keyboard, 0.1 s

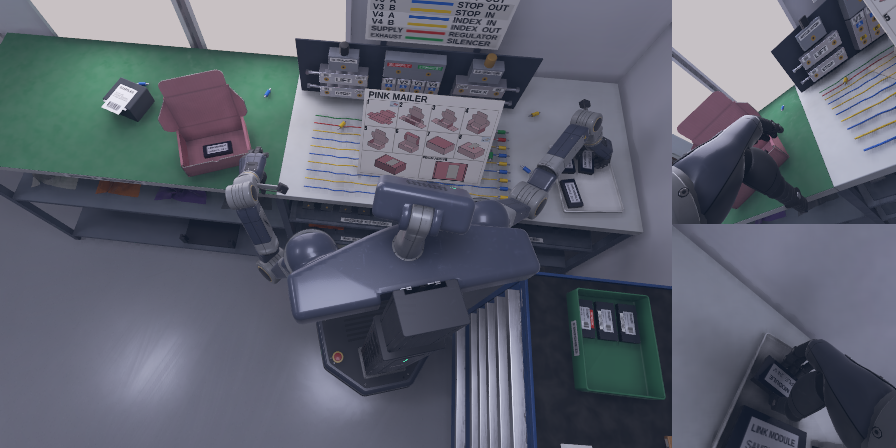R 858 1270 773, 0 100 0, 99 0 -11, 40, tips 17 21 124, 20 77 125, 4 76 125, -13 74 121, -28 73 109. L -238 1150 651, 1 96 26, -1 26 -96, 96, tips 14 12 123, 21 -106 124, 4 -106 125, -12 -107 122, -28 -103 103. Base. Camera 2140, -1 92 38, 100 1 0

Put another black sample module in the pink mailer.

R> x15 thumb -1 -5 2 index 0 3 1 middle 0 1 1 ring 1 2 0
